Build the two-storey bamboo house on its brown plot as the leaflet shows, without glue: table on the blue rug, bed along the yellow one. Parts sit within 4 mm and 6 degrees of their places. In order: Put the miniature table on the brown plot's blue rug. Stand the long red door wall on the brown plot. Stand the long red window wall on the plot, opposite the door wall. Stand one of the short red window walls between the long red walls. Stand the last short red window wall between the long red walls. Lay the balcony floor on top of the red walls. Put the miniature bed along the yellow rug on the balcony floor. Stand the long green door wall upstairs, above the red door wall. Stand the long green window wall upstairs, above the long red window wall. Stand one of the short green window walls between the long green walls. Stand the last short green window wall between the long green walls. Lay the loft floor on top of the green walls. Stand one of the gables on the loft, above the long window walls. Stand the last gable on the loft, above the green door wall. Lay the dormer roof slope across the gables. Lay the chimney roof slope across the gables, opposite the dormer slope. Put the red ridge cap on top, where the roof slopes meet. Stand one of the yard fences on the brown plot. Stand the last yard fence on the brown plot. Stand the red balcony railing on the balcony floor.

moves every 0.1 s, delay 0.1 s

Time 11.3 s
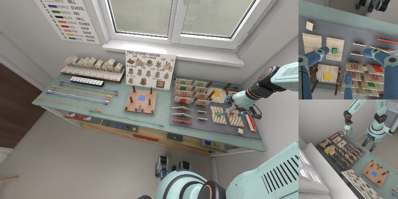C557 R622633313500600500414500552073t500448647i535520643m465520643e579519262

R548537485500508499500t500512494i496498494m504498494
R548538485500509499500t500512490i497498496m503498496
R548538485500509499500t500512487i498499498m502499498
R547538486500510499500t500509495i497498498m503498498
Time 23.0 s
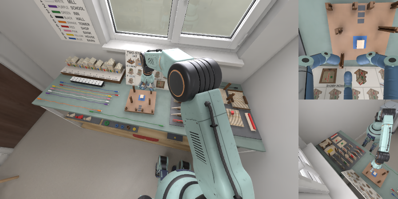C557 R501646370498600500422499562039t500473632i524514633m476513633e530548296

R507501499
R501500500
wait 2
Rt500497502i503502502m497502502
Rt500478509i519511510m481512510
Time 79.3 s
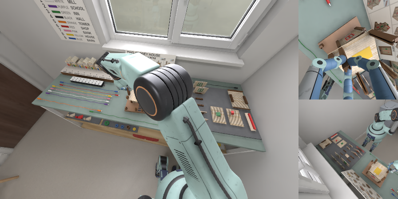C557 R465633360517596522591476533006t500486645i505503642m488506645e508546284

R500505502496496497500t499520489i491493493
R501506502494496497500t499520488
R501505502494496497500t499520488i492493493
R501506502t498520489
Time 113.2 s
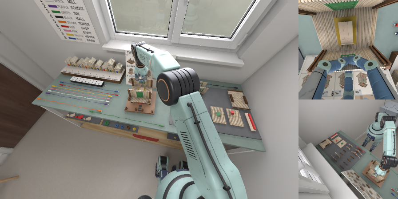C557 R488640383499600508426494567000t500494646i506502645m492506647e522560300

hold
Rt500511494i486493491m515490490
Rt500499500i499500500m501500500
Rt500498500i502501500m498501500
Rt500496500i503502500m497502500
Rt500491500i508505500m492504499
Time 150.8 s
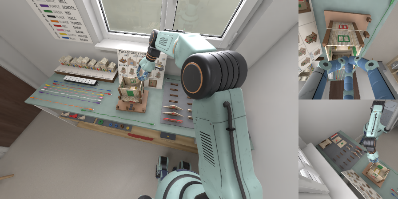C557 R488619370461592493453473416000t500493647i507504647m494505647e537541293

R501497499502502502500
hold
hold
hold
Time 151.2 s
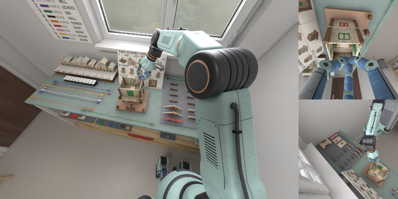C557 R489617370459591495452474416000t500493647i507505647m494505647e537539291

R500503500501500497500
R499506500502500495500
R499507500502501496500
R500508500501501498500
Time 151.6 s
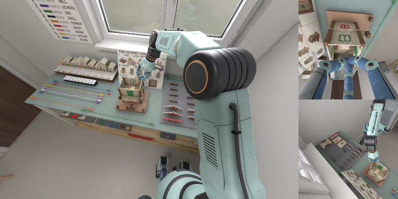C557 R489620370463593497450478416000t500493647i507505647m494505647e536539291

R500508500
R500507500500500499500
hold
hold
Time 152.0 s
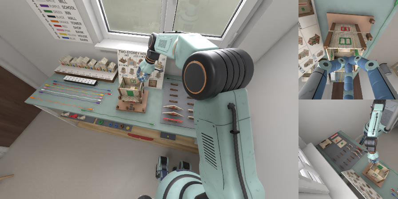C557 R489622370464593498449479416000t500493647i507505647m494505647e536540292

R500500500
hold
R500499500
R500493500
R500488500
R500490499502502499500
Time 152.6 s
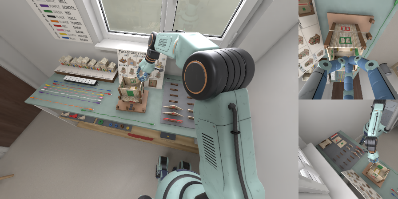C557 R489620370464593498449479416000t500493647i507505647m494505647e536539291

R500495499505504497500
R500497499506505496500
R500498499505505497500
R501499500503504498500
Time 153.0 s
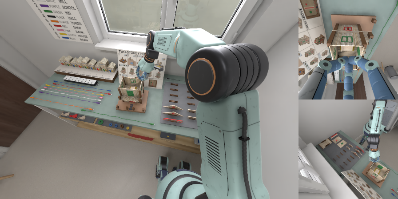C557 R489618370468595507443487419000t500493647i507505647m494505647e536534287

hold
hold
hold
R502500499
R504500499500499501500
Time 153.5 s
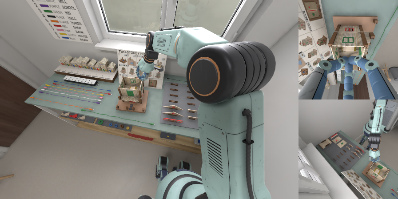C557 R489618370469595509442488419000t500493647i507505647m494505647e536533286

R504503499
R502506500
hold
hold
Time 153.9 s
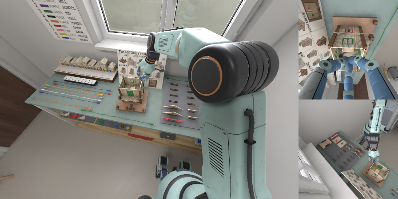C557 R490619369468595508443488419000t500493647i507505647m494505647e536534286

R500500500
hold
R500499500
R500494500
R499488500
R499487500499499499500
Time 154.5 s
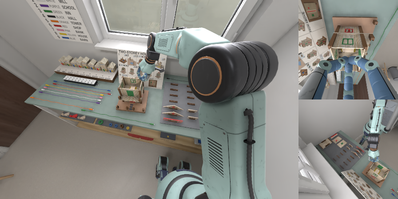C557 R490618370468595508443488419000t500493647i507505647m494505647e537533285

R500491500497497497500
R500495501496496496500
R499497501495496496500
R499498501494495495500
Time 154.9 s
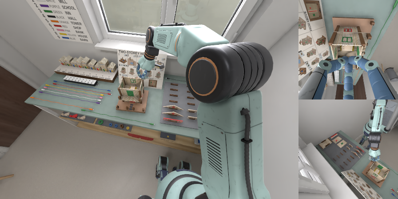C557 R490614370472596503445487417000t500493647i507505647m494505647e535536288

R499498501494496496500
R499499501496498497500
R500500500499499499500
hold
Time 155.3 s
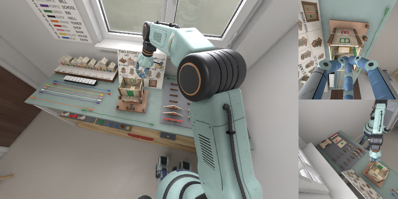C557 R490613370478597495448484416000t500493647i507505647m494505647e533541291

hold
R501503501500499503500
R502505501500498505500
R502507500499498505500
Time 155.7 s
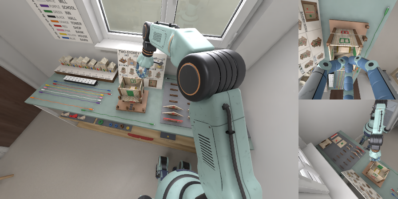C557 R490614370475597495450483415000t500493647i507505647m494505647e534540292

R500507500499498503500
R500508500500499501500
R500507500
R500504500
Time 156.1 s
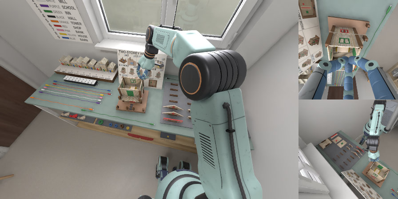C557 R490617370471596494453480414000t500493647i507505647m494505647e534541292

hold
hold
hold
R500495500
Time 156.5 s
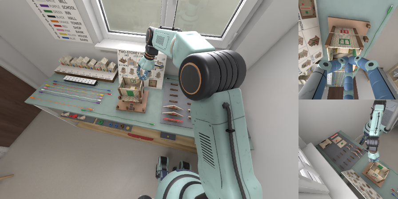C557 R490618370471596494453480414000t500493647i507505647m494505647e534541292

R501490500
R501488500500500498500
R500489500500500495500
hold
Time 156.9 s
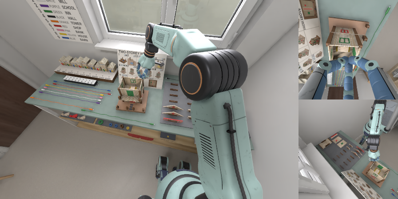C557 R491614370475597494452482414000t500493647i507505647m494505647e533541292

hold
R500500499i494497498
hold
hold
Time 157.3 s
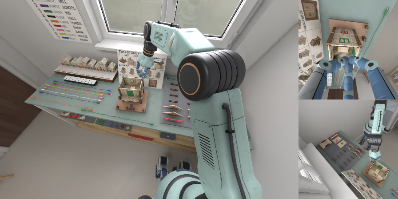C557 R491613369476597494452482414000t500493647i507504647m494505647e533541292

R501500500500501497500
R501500500500501495500
R501504500
R500507500
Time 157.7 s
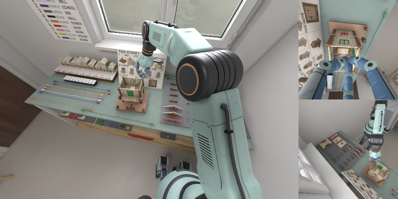C557 R491614369480598494450485415000t500493647i507504647m494505647e532541292

R501505501
hold
R500500500
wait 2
R500496500
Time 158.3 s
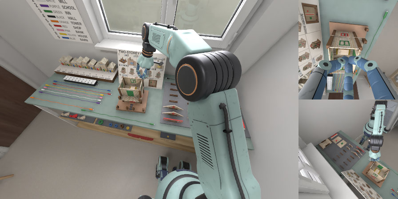C557 R491615370480598494450485415000t500493647i507504647m494505647e532542292

R500492500499500500500
R500491501499499499500m505497497
R500493502498499498500i495498497
R499496501
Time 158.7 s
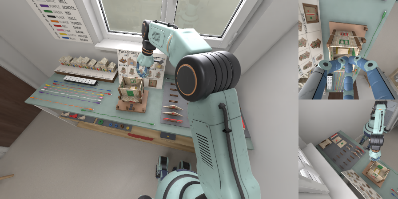C557 R491612370481598493451484414000t500493647i507504647m494505647e531543293

hold
R500500500
hold
R502500501
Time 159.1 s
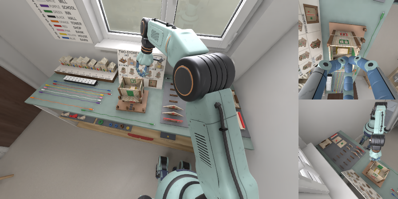C557 R491611370482598492451484415000t500493647i507505647m494505647e531544293

R509499501
R518500502500501500500t500502499i496498498m504498498
R526503503500511500500t500484505i512507504m488507504
R530507504500523499500t500449507i544526506m455526506
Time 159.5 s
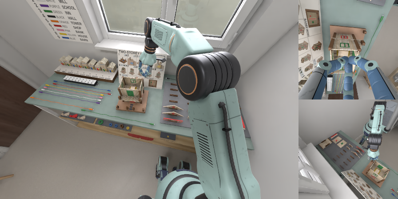C557 R498612371481598493445483418004t500490648i508505648m492506648e535541293

R532509503500531498500t500434501i558534501m441534501
R533511504500536497500t500442492i553530493m447531493
R536513504499538497500m469517491
R539515505499538498500t500486495
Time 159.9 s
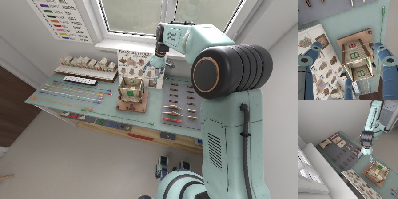C557 R513617373483598502411485456142t500418647i569540648m431541648e542536289

R543516505499538498500
R545518505498537498500
R545518505498537498500t500501500m500500499
R546519506498538498500
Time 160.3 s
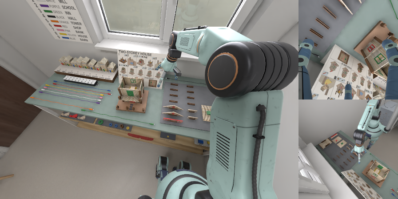C557 R532624375488599508402487511142t500414645i573543645m426543645e549534288

R546518506498538499500
R545518506498537499500
R545519505498538499500
R546519506498538499500
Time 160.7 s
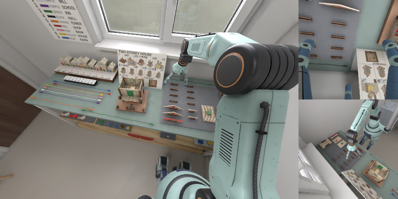C557 R552632378494599510424489563142t500415645i574543645m426543645e555537291

R546519506497538500500
R546519506497538500500
R546519506498537500500
R546519506498538500500
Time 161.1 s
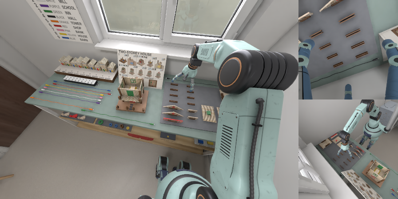C557 R572641380498600508470492595142t500415645i574543645m426543645e563544296

R547519506499538501500
R546519506499538501500
R545519506499538501500
R545519506499537501500
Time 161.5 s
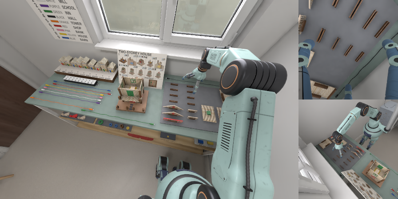C557 R592649382500600506527494596142t500415645i574543645m426543645e572555300

R543518506500537502500
R540517505500538502500
R536516504500538502500
R533515505500537501500
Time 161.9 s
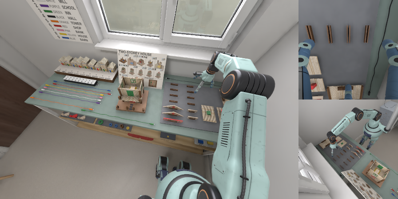C557 R610656384500600505575497566142t500415645i574543645m426543645e581568304

R531515505501530501500
R531516504501523501500
R526517503500513500500
R519516503
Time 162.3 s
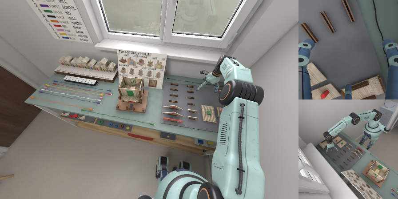C557 R623663386500600505593498536142t500415645i574543645m426543645e588583305

R509510502
hold
hold
hold
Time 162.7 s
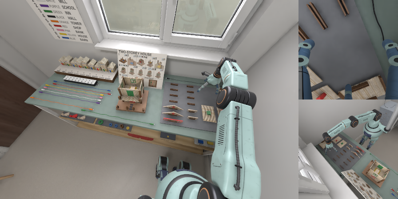C557 R625666386501600505593498536142t500415645i574543645m426543645e589588305

hold
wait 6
B500498500
B500492500
R501500500 B501483500
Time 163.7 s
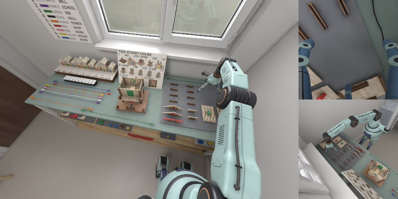C557 R625665386501600505593497536142t500415645i574543645m426543645e590588305

B501476500
B501472500
B501471500
B501472500
